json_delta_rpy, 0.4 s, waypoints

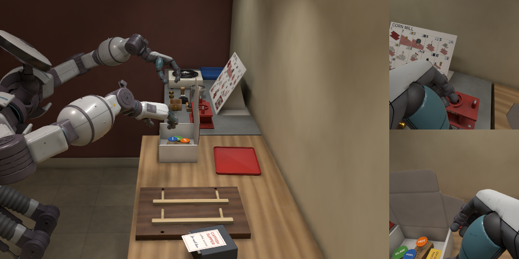R 710 -135 214, 12 64 -76, 99 -7 10, 52, tips 21 22 153, 30 94 154, 6 94 155. L 756 377 243, 35 -50 -79, -83 -56 -1, 52, tips 21 -22 153, 30 -94 155, 6 -94 154. Base. Camera 740 -1707 866, 6 92 -40, 100 -6 3

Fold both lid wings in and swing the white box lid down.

{"right": {"position": {"x": 57.8, "y": -37.0, "z": 15.9}, "rotation": {"roll": 5.9, "pitch": 1.3, "yaw": -15.6}, "grip": 0.39, "thumb": {"thumb_x": 0.0, "thumb_y": 3.6, "thumb_z": 0.0}, "index": {"index_x": 0.0, "index_y": -2.0, "index_z": 0.0}, "middle": {"middle_x": 0.0, "middle_y": -1.6, "middle_z": 0.0}}, "left": {"position": {"x": 41.2, "y": -58.3, "z": -0.5}, "rotation": {"roll": -6.6, "pitch": -4.2, "yaw": 1.1}, "grip": 0.37, "thumb": {"thumb_x": -0.1, "thumb_y": -2.2, "thumb_z": 0.0}, "index": {"index_x": 0.0, "index_y": 1.8, "index_z": -1.0}, "middle": {"middle_x": 0.0, "middle_y": 2.5, "middle_z": 0.0}}, "base": {"forward": 0.0, "left": 0.1, "turn_left": 0.0}}
